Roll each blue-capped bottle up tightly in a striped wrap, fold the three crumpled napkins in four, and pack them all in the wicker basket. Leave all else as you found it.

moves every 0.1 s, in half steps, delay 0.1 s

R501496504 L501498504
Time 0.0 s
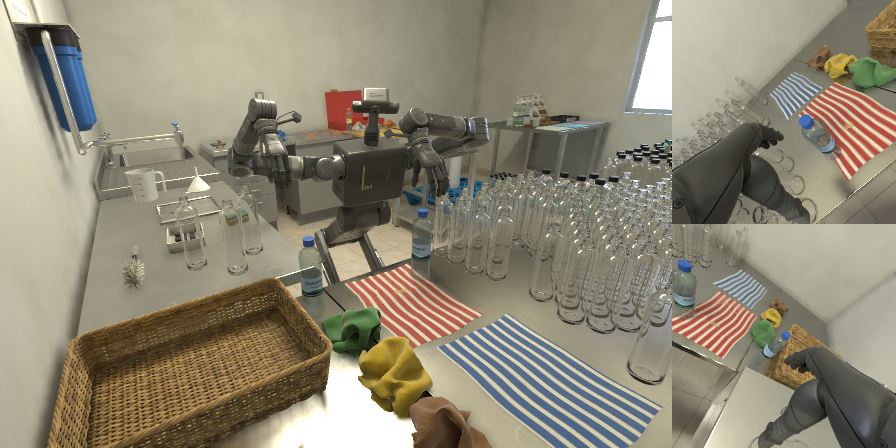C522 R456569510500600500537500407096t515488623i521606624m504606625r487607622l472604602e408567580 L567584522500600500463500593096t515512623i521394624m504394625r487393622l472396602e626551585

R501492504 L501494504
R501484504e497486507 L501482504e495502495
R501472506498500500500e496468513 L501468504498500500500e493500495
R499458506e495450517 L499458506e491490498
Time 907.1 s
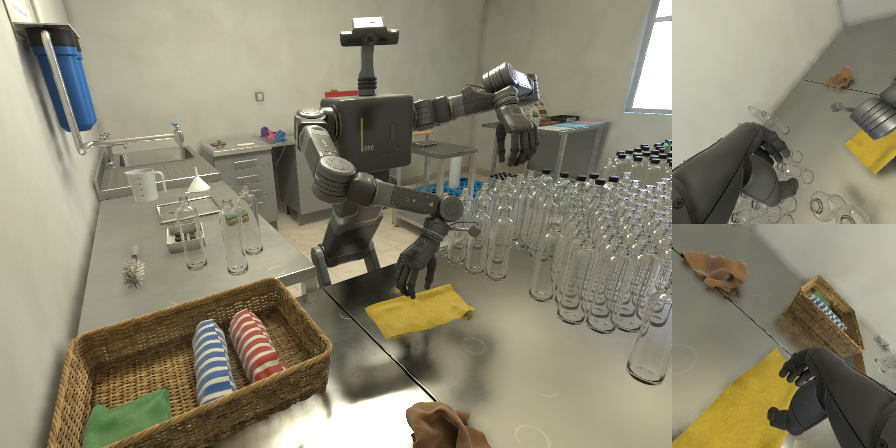C522 R549631449500600500417500444046t515516624i522577625m504578625r487578622l472580610e496558465 L611553483500600500484500599031t515476625i521430626m504430626r487429621l472427609e656516570

R509542516500528500500i500501500 L512492520
R507534513500522498500 L507494515
R504524509498516498500e519512513 L504496509
R501512506
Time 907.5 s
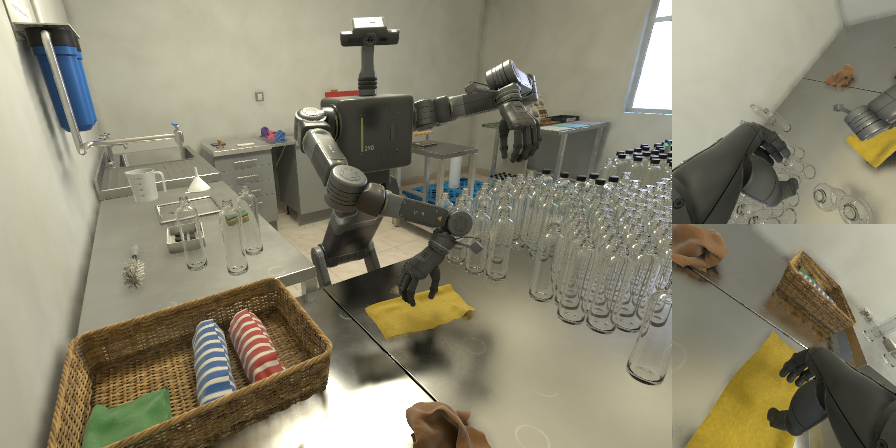C522 R552639452500600500408500461047t515516624i521578625m504578625r487578622l472580610e503566470 L615552487500600500484500599031t515476625i521430626m504430626r487429621l472427609e657517574

R498502502500504500500
hold
hold
hold
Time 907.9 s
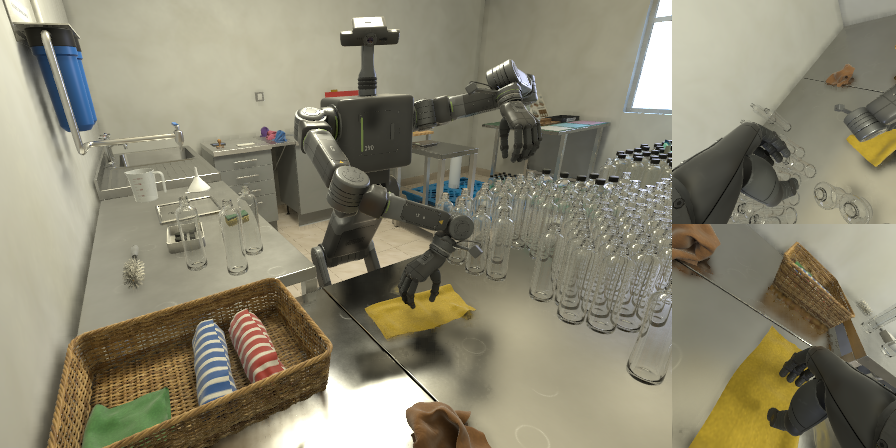C522 R552641453500600500406500465048t515516624i521578625m504578625r487578622l472580610e504566471 L615552487500600500484500599031t515476625i521430626m504430626r487429621l472427609e657517575

hold
hold
R495498497 L494496501
hold
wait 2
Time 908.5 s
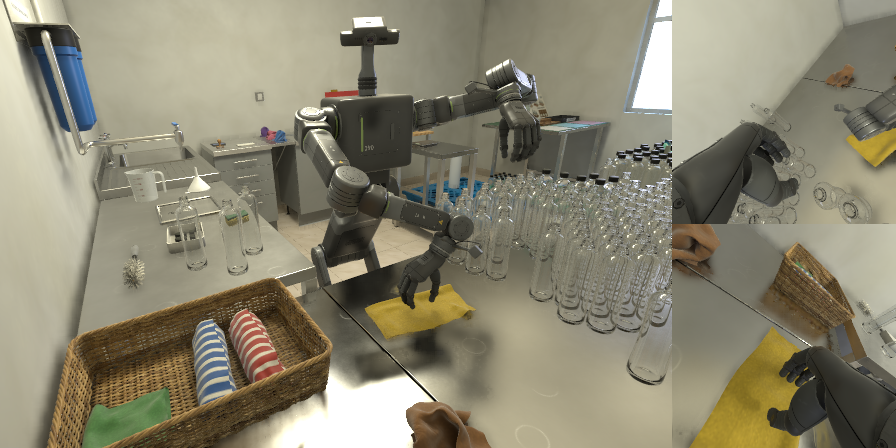C522 R552641453500600500406500465048t515516624i521578625m504578625r487578622l472580610e504566471 L614552487500600500484500599031t515476625i521430626m504430626r487429621l472427609e657517575

hold
R498500500
R498504500
R498508502
R498510502
R498512500
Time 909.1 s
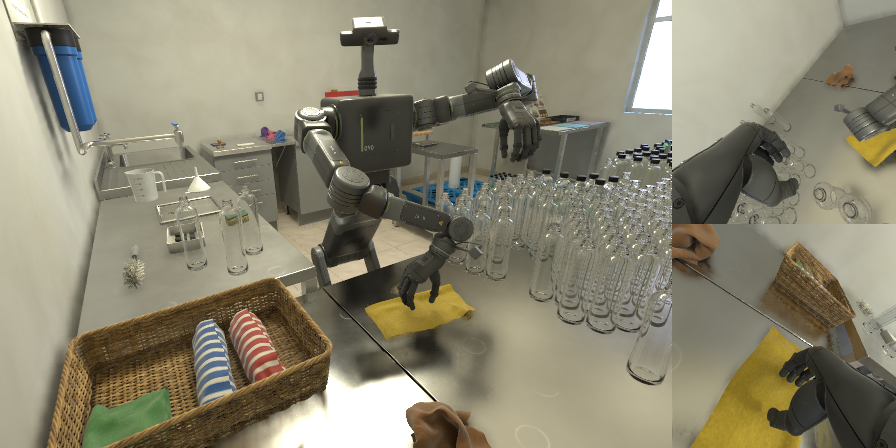C522 R552642453500600500406500465048t515516624i521578625m504578625r487578622l472580610e504566471 L614552487500600500484500599031t515476625i521430626m504430626r487429621l472427609e657517575

R498514500
R498512500
R496510503
R496508501
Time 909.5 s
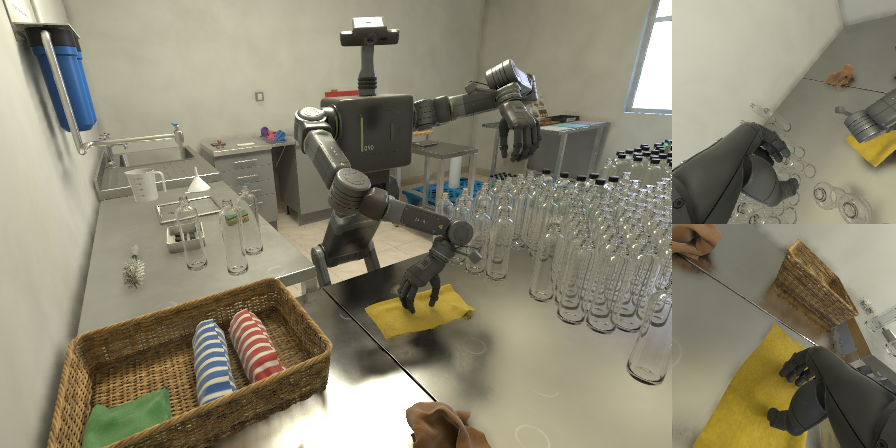C522 R552645453500600500406500465048t515516624i521578625m504578625r487578622l472580610e505568472 L614552487500600500484500599031t515476625i521430626m504430626r487429621l472427609e657517575

R498506500
R498502500
hold
Rt500502500i500498500m500498500r500498500l500499500
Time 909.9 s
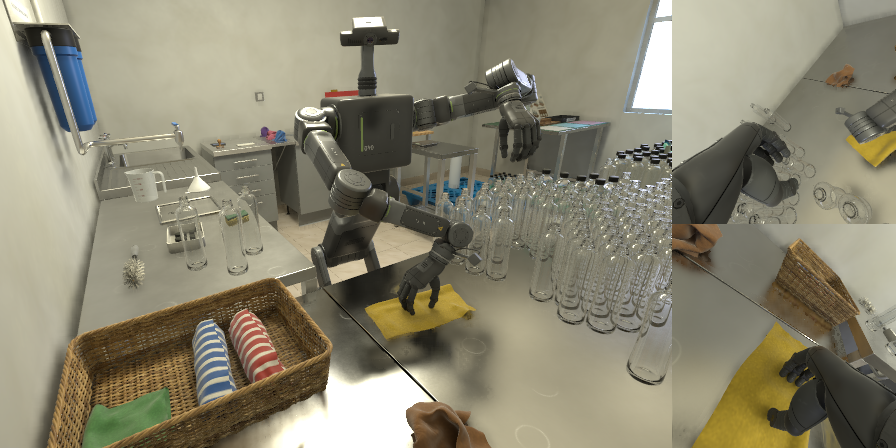C522 R552646453500600500406500465048t515516624i521578625m504578625r487578622l472580610e505569473 L614552487500600500484500599031t515476625i521430626m504430626r487429621l472427609e657517575

R498502500500500500500t500506500i500497500m500499500r500494500l500494500
Rt501512499i500494500m500497500
Rt501516497i500492499m500496499
Rt501514497i500492499m500495499r500497500l500497500
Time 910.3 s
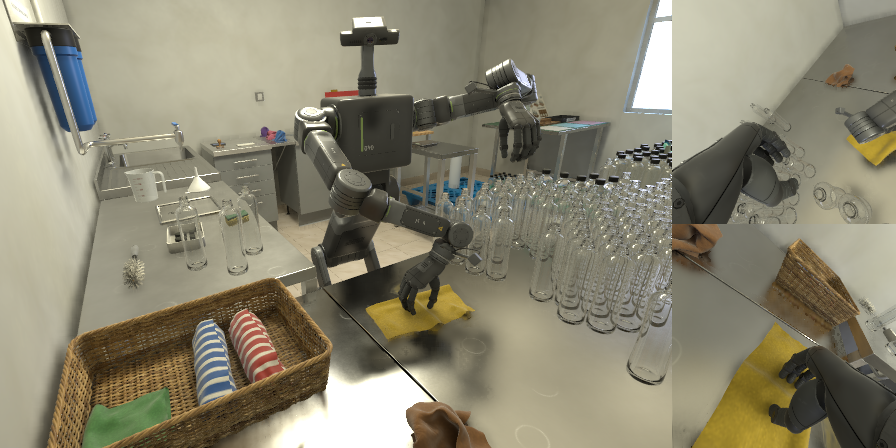C522 R552646453500600500406500465037t515523624i521574625m504576625r487573622l472575610e505569473 L614552487500600500484500599031t515476625i521430626m504430626r487429621l472427609e657517575

Rt500507499m500495500r500496500l500495500
Rt500501501r500495500
Rt500497501r500496500l500496500
Rm500498500r500496500l500496500
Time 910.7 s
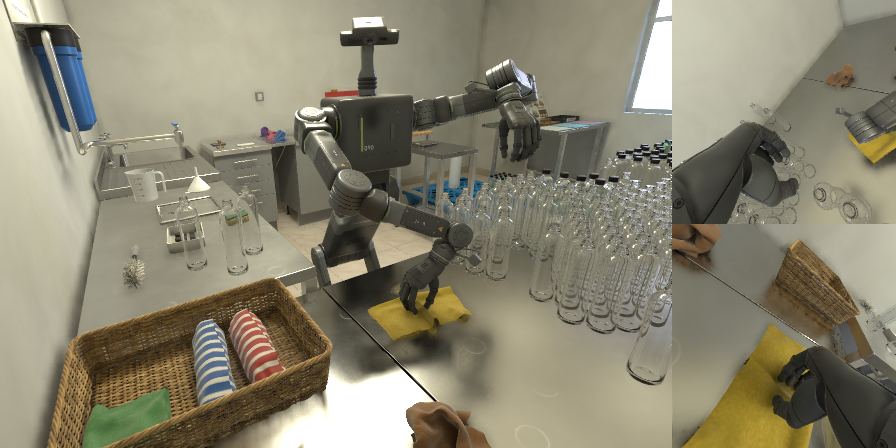C522 R552647452499600500406499465022t516532622i521568624m504570624r487568622l472570610e505569473 L614552487500600500484500599031t515476625i521430626m504430626r487429621l472427609e657517575

Rt500497501i500500501
Rt499497501
Rt499497501m500500501r500499500
Rr500499500l500499500
Rr500498500
Rt500498501l500498500
hold
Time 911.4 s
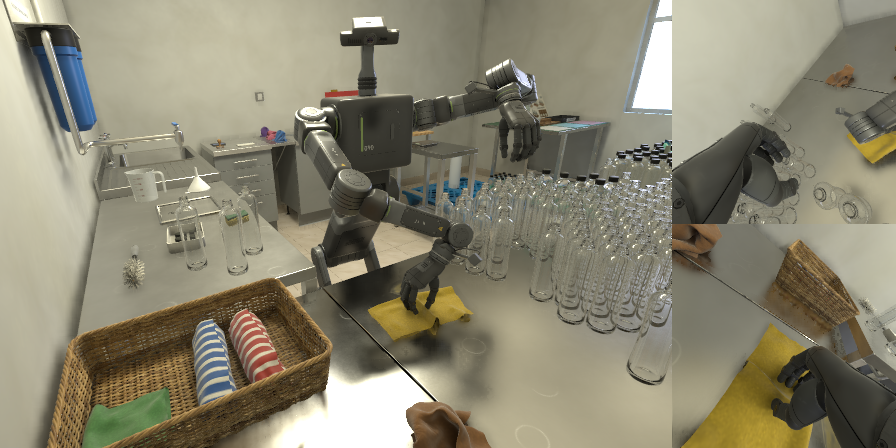C522 R552646453499600500406499465025t515528624i521567625m504568625r487563622l472566610e505569473 L614552487500600500484500599031t515476625i521430626m504430626r487429621l472427609e657517575

hold
Rm500499500
Rr500499500
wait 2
Rt500501500i500499500m500499500
Rt500504499i500497500m500498500
R498502502500500502500t501513496i500492498m500496499l500499500
R498502502498500502500t502522492i499487496m500493498r500499500
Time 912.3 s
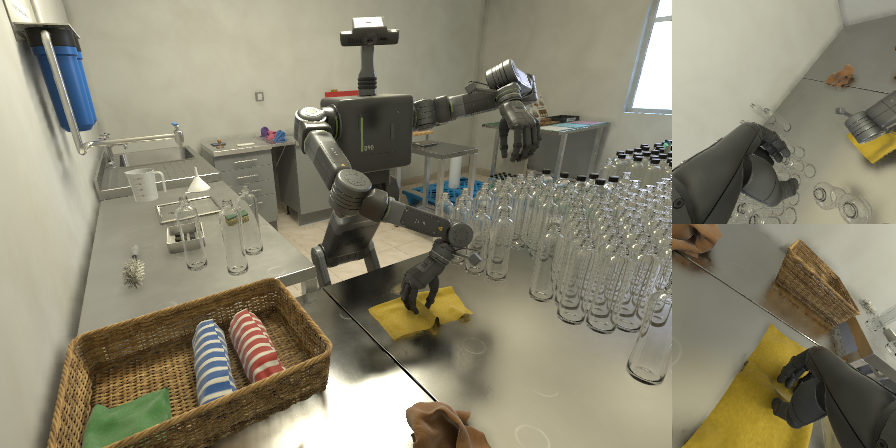C522 R552646452500600500406499465020t515531623i521566625m504566625r487562622l472565610e505569473 L614552487500600500484500599031t515476625i521430626m504430626r487429621l472427609e657517575

R498500502t503524490i499486495m500492497l500498500
R498498500498500502500t502517493r500498500
Ri500491497m500496499l500498500
Rt502514494i500489497m500496499r500498500l500498500
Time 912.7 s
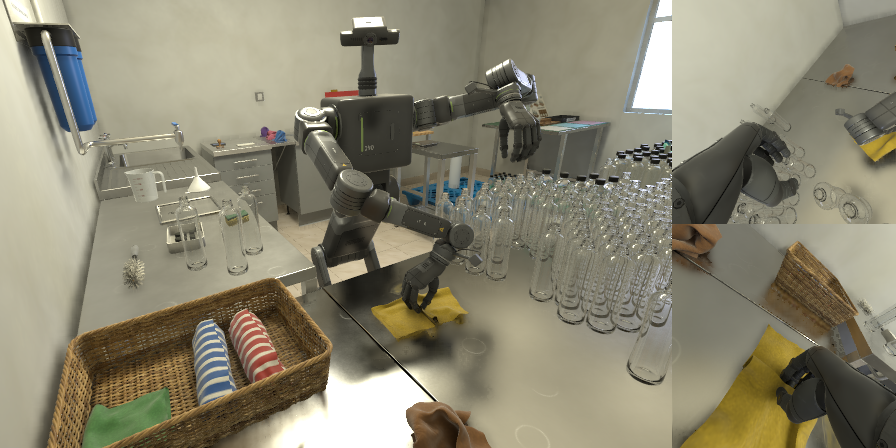C522 R552647453498600499406497465000t516545619i520559623m504560623r487560622l472563610e506569473 L615552487500600500484500599031t515476625i521430626m504430626r487429621l472427609e657517575

R498498502498500502500t502514493m500495499r500498500l500497500
Rt502515493i499487496m500495499r500497500
Rt502516493m501495499l500498500
Rt502517492i499486495r500498500l500498500
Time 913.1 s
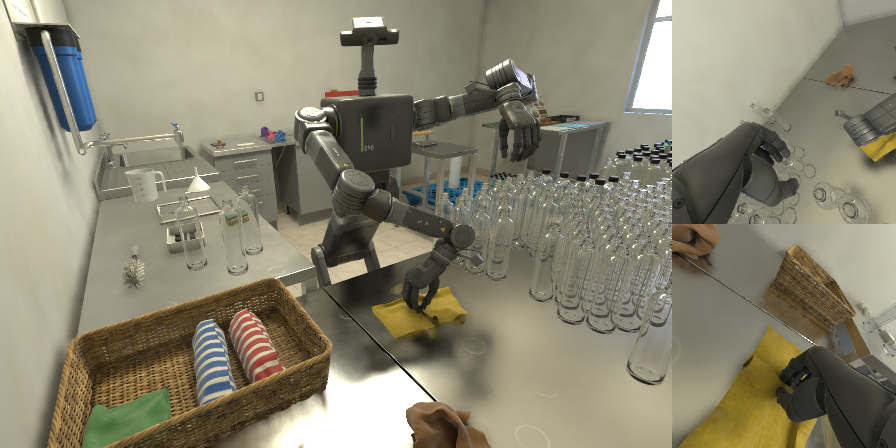C522 R552647453496600498406496465000t516545620i521559624m504558623r487558622l472560610e507569474 L614552487500600500484500599031t515476625i521430626m504430626r487429621l472427609e657517575

Rt502518492m500494498r500498500l500498500
Ri500485495m500494498r500498500l500498500
Rm500494498
Rt502519491i499484494m501493498r500498500l500498500
Ri499484494
Rt502520490i499483494m500493497
Rm500493497r500499500l500499500
Rr500499500
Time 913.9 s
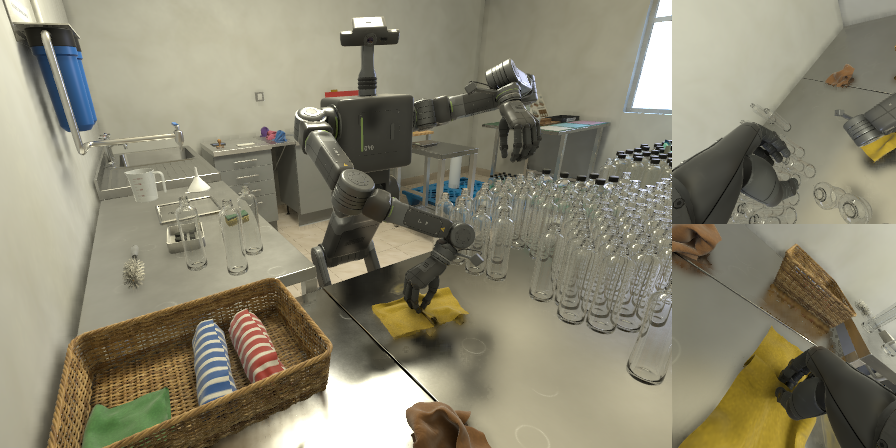C522 R552646453496600498406496465000t517545621i521559625m504557625r487554622l472555610e507569474 L614552487500600500484500599031t515476625i521430626m504430626r487429621l472427609e657517575

Rt502521490i499483493m500492497r500498500l500499500
R498500500
R498496500i499482493l500499500
R498492500t502522489
R498488500l500499500
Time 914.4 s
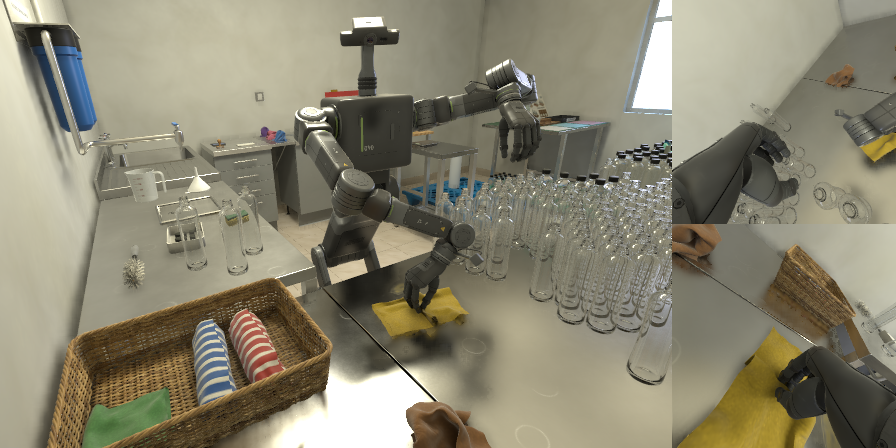C522 R552646453496600498406496465000t517545622i521559626m503556625r487552622l473554610e507569473 L615552487500600500484500599031t515476625i521430626m504430626r487429621l472427609e657517575

R496482501r500499500
R496480501
R498478500502500498500
R498480500
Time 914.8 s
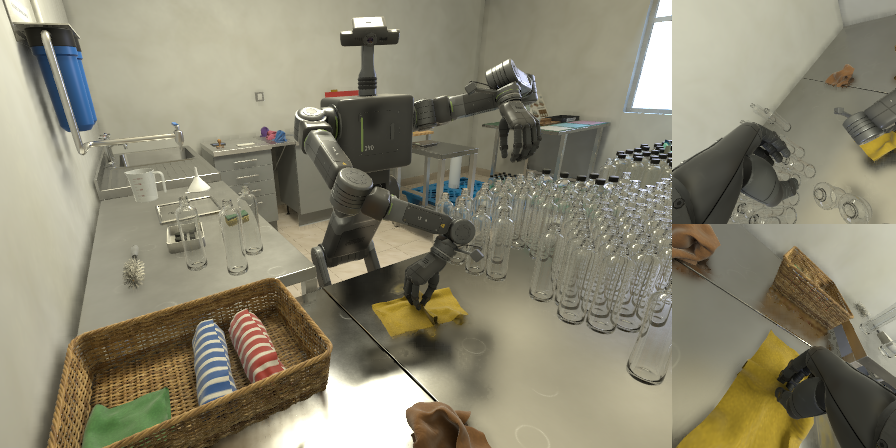C522 R552643453496600498406496465000t517545622i522559626m503555625r487551622l473553610e506568472 L614552487500600500484500599031t515476625i521430626m504430626r487429621l472427609e657517575

R498480500
R498482502
R498484500
R498486500
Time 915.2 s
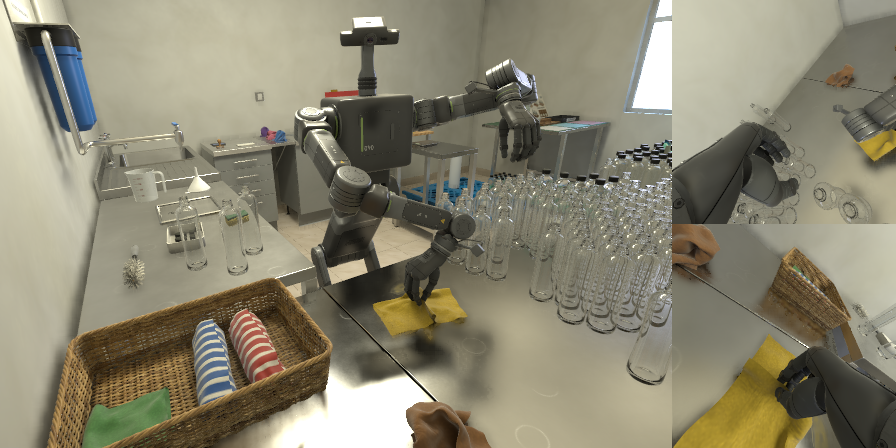C522 R552640453497600499406497465000t517545622i522559626m503555625r487551622l473553610e505566471 L614552487500600500484500599031t515476625i521430626m504430626r487429621l472427609e657517575

hold
hold
hold
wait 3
R496498501500500498500
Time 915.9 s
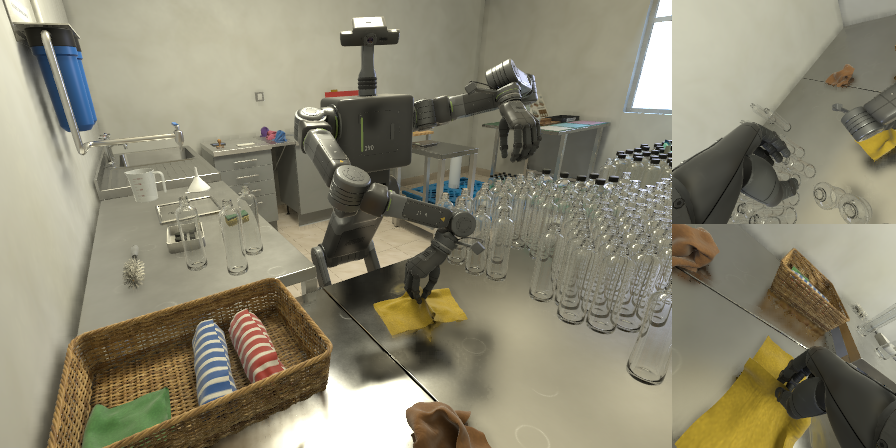C522 R552638453497600499406497465000t517545622i522559626m503555625r487551622l473553610e505565471 L615552487500600500484500599031t515476625i521430626m504430626r487429621l472427609e657517575

Rt501515494i499486495m501495498r500502500l500501500
R496500501t499497500i499498498m501504499r500510500l501506500
R498502500502500498500t498491502i499500499m500503500r500507500
R498506500t498483503i499506500m500508500r500510500l500508500
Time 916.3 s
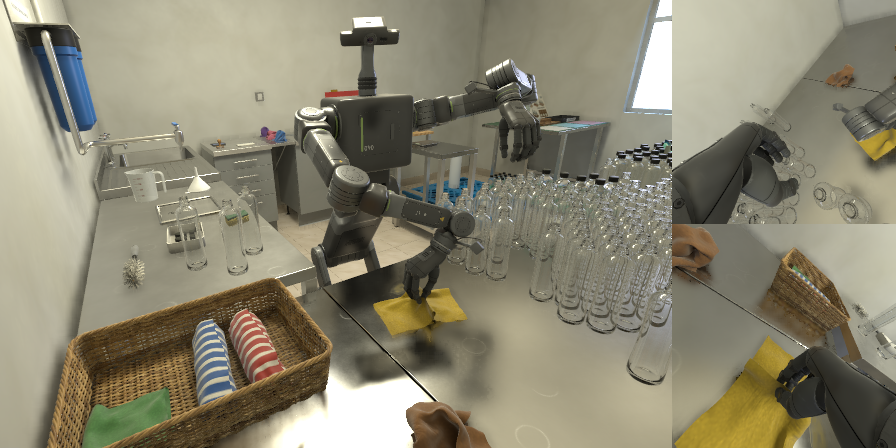C522 R552639453498600499406498465000t516544622i521558625m504558625r487557622l473557610e504565471 L614552487500600500484500599031t515476625i521430626m504430626r487429621l472427609e657517575

R498510500t499488503i500504501m500504501r500504500
R496514503t500490501i500507501m500507501r500508500l500506500
R498514502t500490500i500510500m500510500r500509500l501508500e505502503
R498514500t500491500i500510500m500510500r500509500l500509500e505500503
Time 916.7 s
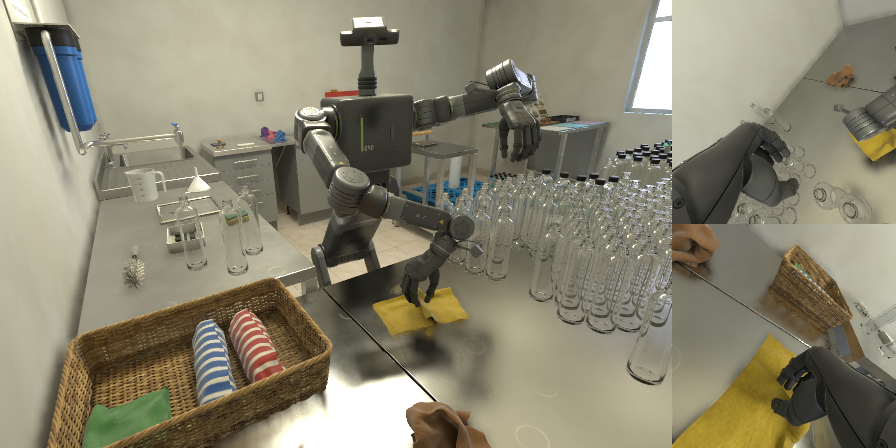C522 R552641453499600500406499465022t515528625i521565626m504565626r487565622l473565610e504567471 L614552487500600500484500599031t515476625i521430626m504430626r487429621l472427609e657517575

R498512500r500507500l499508500
R496508501m500502500l499506499
hold
hold
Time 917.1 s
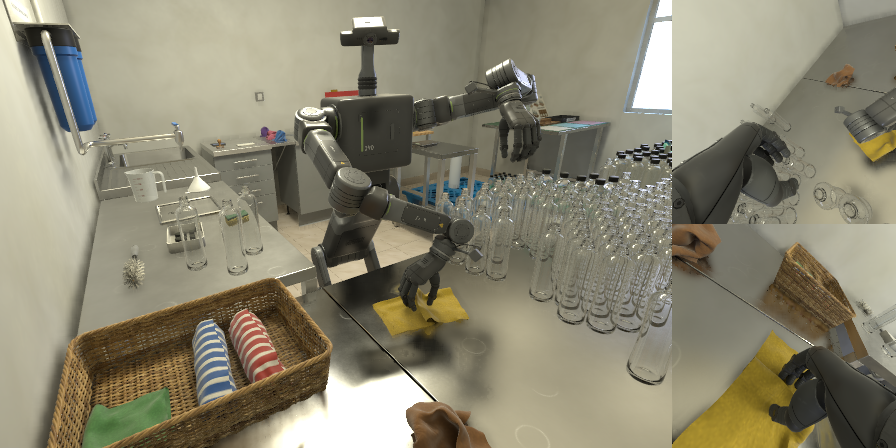C522 R552644453499600500406499465037t515521625i521573626m504573625r487574622l473575609e505567472 L615552487500600500484500599031t515476625i521430626m504430626r487429621l472427609e657517575

R498498500
hold
R498500500
R498504500500500498500
R498510500
R498510500
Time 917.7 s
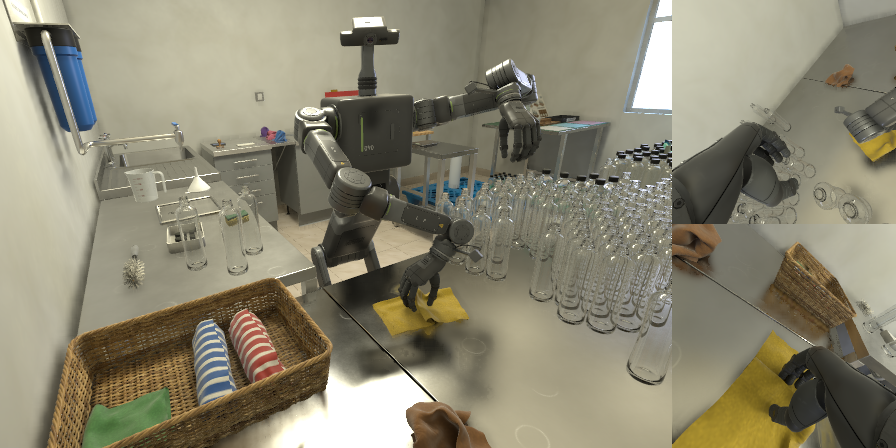C522 R552644453499600500406499465038t515521625i521573626m504573625r487574622l473576609e505567472 L614552487500600500484500599031t515476625i521430626m504430626r487429621l472427609e657517575

R498508502
R498506500
R496504501
hold
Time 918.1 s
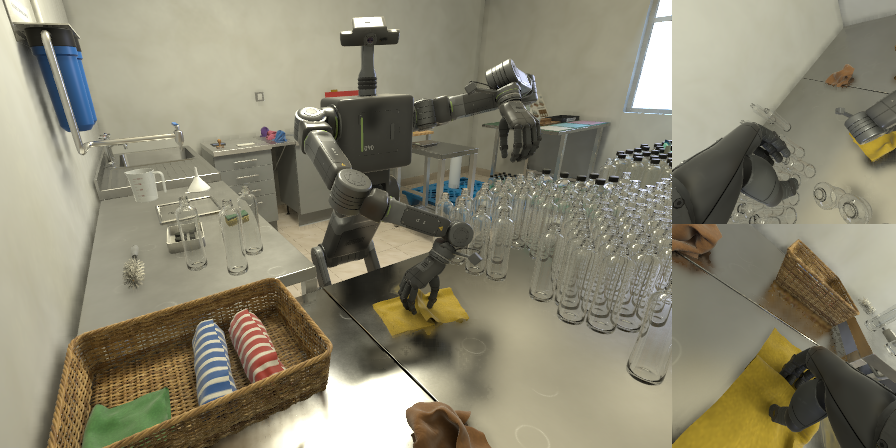C522 R552646453499600499406499465037t514521625i521573626m504573625r487574622l473576609e505569473 L614552487500600500484500599031t515476625i521430626m504430626r487429621l472427609e657517575

Rt501502500i500497500m500497500r500497500l500497500
Rt501507499m500499500r500493500l500493500
Rt501511498i500495499m500498499
Rr500495500
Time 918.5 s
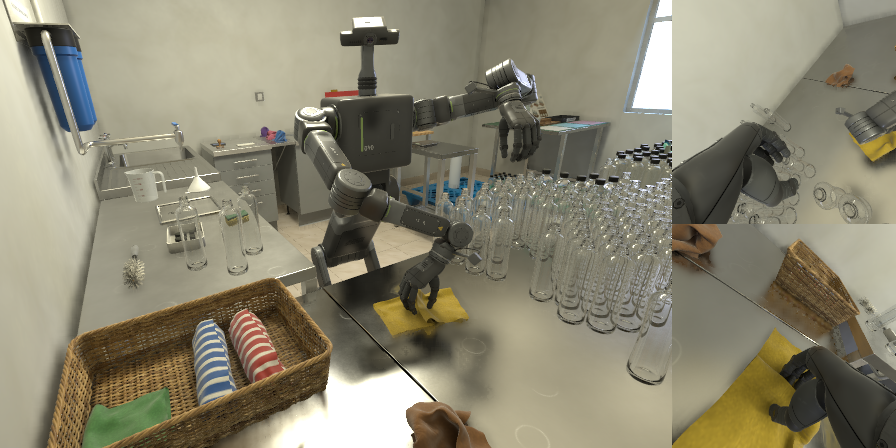C522 R552646453500600499406500465034t515522625i521571626m504571625r487571622l473572609e505569472 L614552487500600500484500599031t515476625i521430626m504430626r487429621l472427609e657517575

Rt500507499i500496499m500498500l500498500
Rt501511497i500494499m500497500
Rt502518494i500490498m500494499r500499500l500498500
Rt502522491i499487496m500492498r500498500l500497500
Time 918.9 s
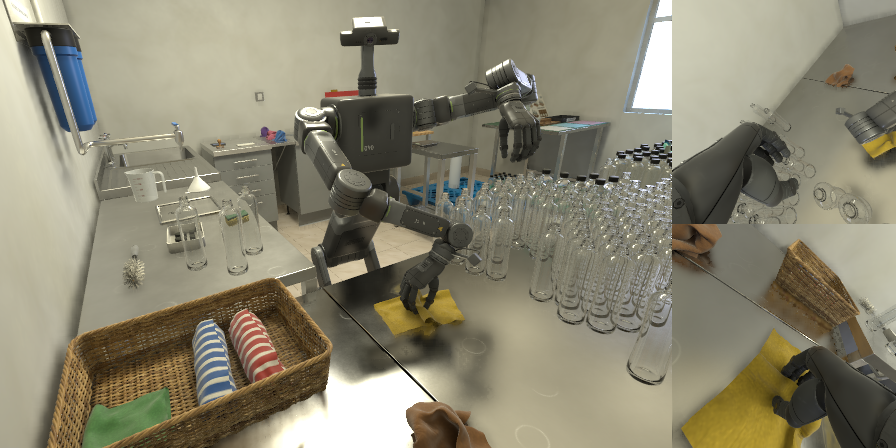C522 R552646453499600499406499465019t516534623i521566624m504569625r487566622l473568609e505569473 L614552487500600500484500599031t515476625i521430626m504430626r487429621l472427609e657517575

R500498500500500502500t502517493i499489497m500493498r500497500
Rt501512495i500491497m500494499r500496500l500497500
R498498502498500502500t502512495i500489497l500497500
Rt502513494m500496499r500497500l500497500
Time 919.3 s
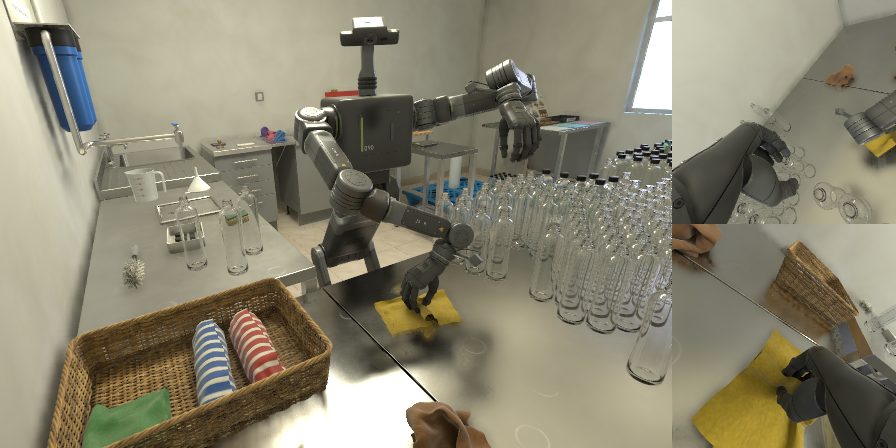C522 R552647453498600500406498465000t517546619i520560624m504562623r487563622l473565609e506569473 L614552487500600500484500599031t515476625i521430626m504430626r487429621l472427609e657517575

Rt501514494i499487496m500495499r500497500l500497500
R498496500500500502500r500497500l500497500
Rt502515493i500486495m501495498
Rt502516492i500485495m501494498r500498500l500498500
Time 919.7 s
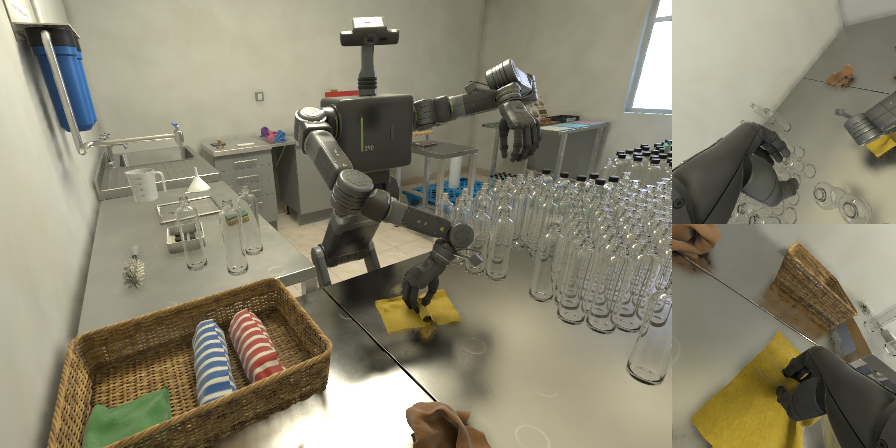C522 R552646453497600499406497465000t517547620i520561624m504560624r487559622l473561609e507569473 L614552487500600500484500599031t515476625i521430626m504430626r487429621l472427609e657517575

hold
R498496500
Rt501517492i499484494m500494498r500499500l500499500
hold
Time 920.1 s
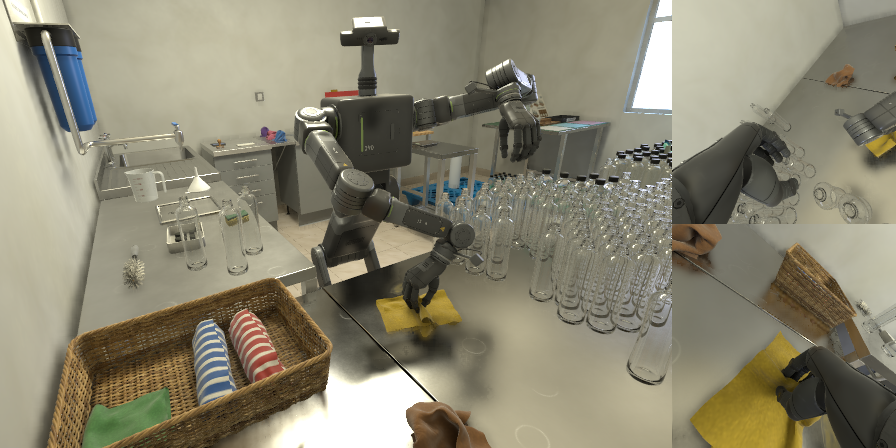C522 R552646453497600499406497465000t517546620i521560625m504559624r487557622l473559609e507569473 L614552487500600500484500599031t515476625i521430626m504430626r487429621l472427609e657517575

Rr500499500l500499500
Ri500483494m500493497r500499500l500499500
Rt502517491
Rt502518491r500499500l499499500
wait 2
Rr500499500l500499500
